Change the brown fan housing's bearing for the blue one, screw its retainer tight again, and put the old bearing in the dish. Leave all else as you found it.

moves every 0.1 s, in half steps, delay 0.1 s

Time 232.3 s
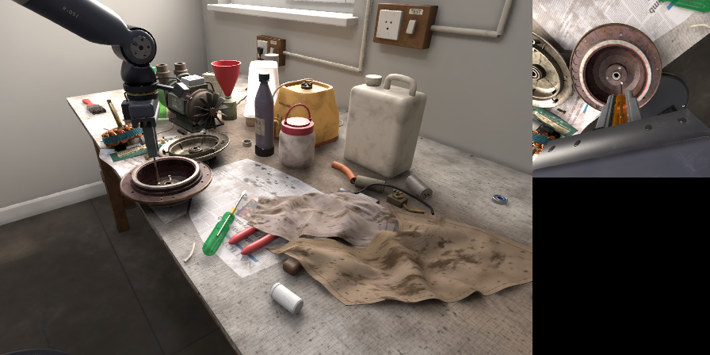C529 R437586431500600500498500400019e387472391

R499498497500616500500
R497498496499618502500
R497498496499620502500
R499498497500620500500
R499498497500616500500
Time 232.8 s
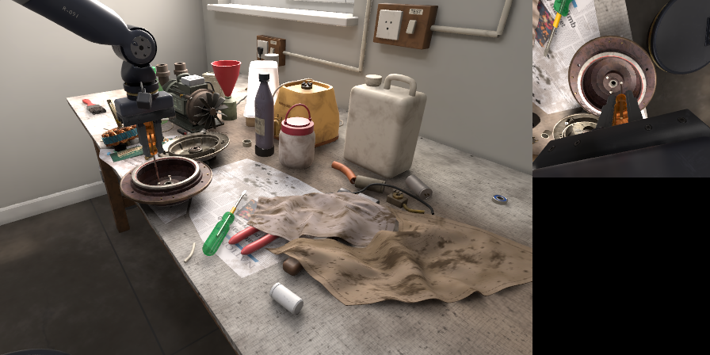C529 R437586431500600500409500459019e387472391

R498498499500616500500
R498498499500620500500
R498500499500618500500
R498500499502618501500
R498498499502616501500
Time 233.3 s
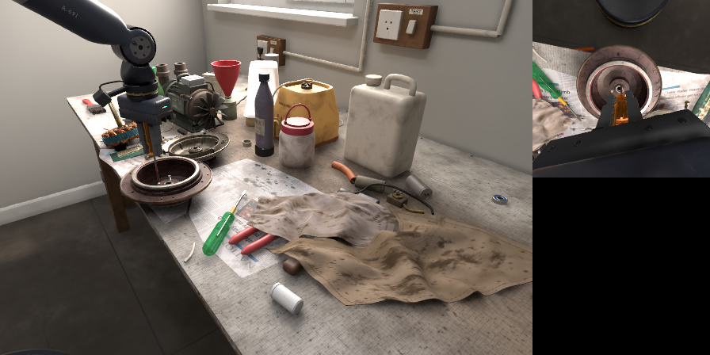C529 R437586431500600500423500564019e387472391

R499498497500618500500
R498498499500618500500
R498498499500618500500
R498498499502618501500
R500498500502620501500
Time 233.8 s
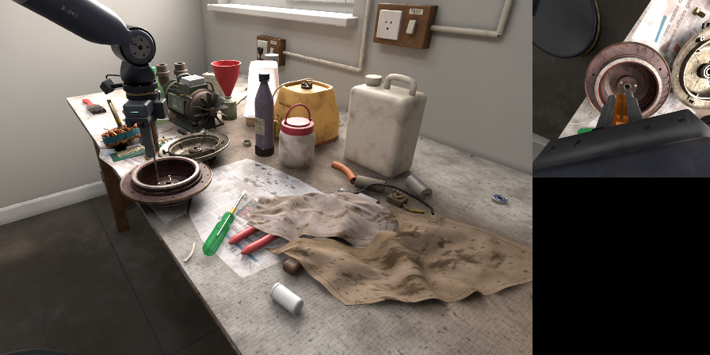C529 R437586431500600500524500597019e387471391

R501498498500618500500
R501500498500616500500
R500498500500618500500
R500498500500618500500
R499498497500616500500
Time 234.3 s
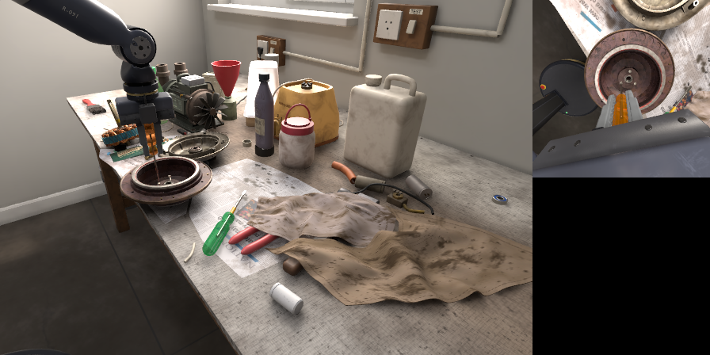C529 R437586431500600500595500531019e387472391

R499498497502618501500
R501500498502612501500
R501504498500568500500
R498508499500516500500
R496506498500454500500
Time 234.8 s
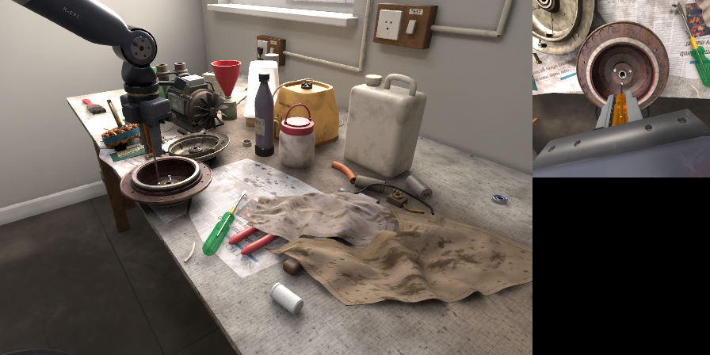C529 R437587431500600501580500440019e387472391

R496506498500406500500
R496506498500384500500
R496506498500378500500
R497506496500378500500
R499506497500380500500
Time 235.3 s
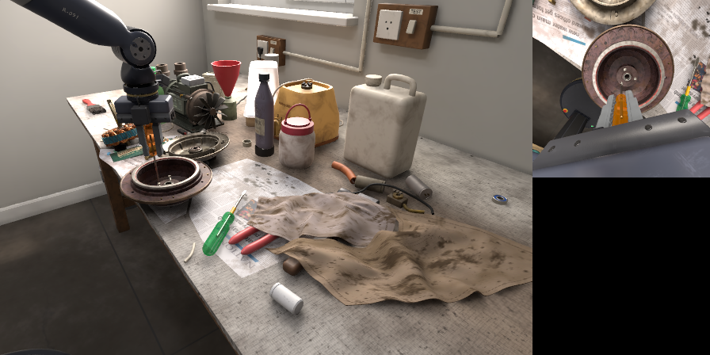C529 R437587432500600501599500515019e387472391

R499506497498382499500
R499504497498380499500
R502504496501380498500
R502504496501380498500
R502506496501378498500
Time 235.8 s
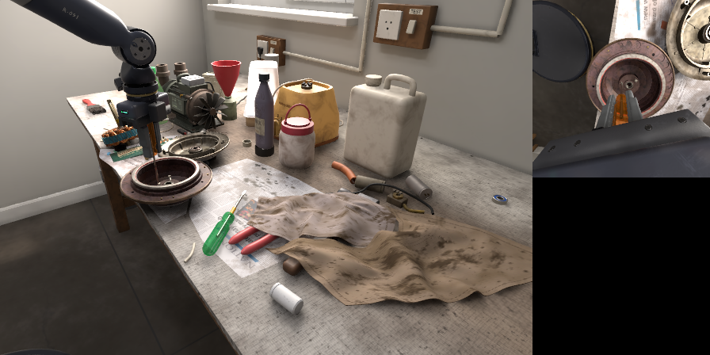C529 R437586431499600500530500595019e387472391

R503506499501378498500
R503506499501380498500
R503506499501380498500
R502506501501380498500
R502506501501380498500
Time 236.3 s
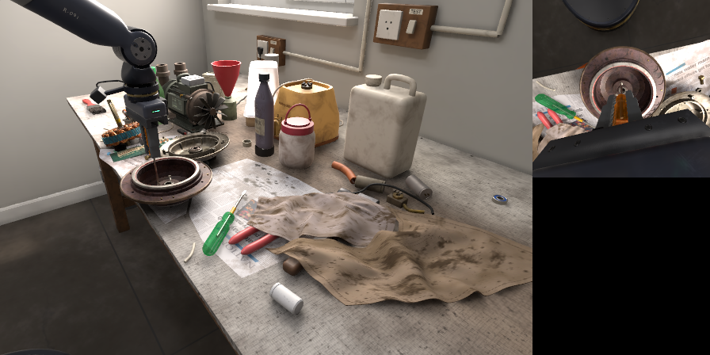C529 R437586431499600500420499560019e388472391

R502506501504378497500
R502506501503380499500
R501506503503380499500
R499506502503378499500
R499506502503380499500
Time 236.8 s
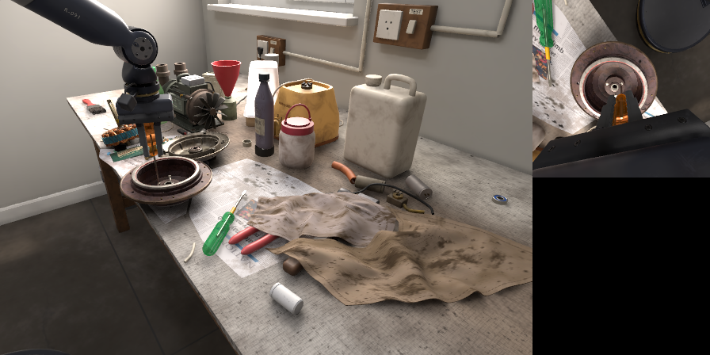C529 R437586431500600499407499464019e388472391

R499506502503380499500
R499506502502378501500
R497506501502378501500
R497506501502380501500
R497506501502388501500
